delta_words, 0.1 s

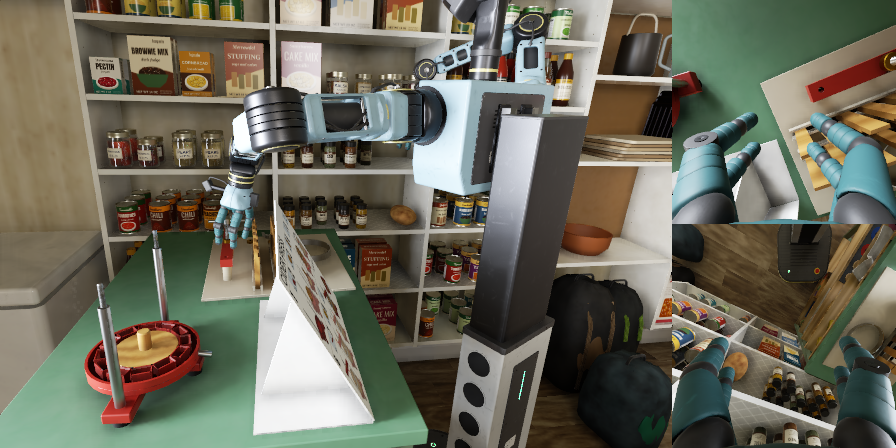R 270 149 1308, 0 100 0, -81 0 -59, 112, tips 19 -66 131, 19 66 131, -19 66 131, -19 -66 131. L -246 346 934, -19 98 3, 18 1 98, 54, tips 19 35 131, 19 -35 131, -19 -34 131, -19 34 131. Base. Camera 507, 1 31 95, 100 -3 0

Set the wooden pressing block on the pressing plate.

R right 0 tipaway 0 L right 16 away 68 tipaway 1 tipleft 2 close 1t500500501i500500500m500500500r500500500 B500500500
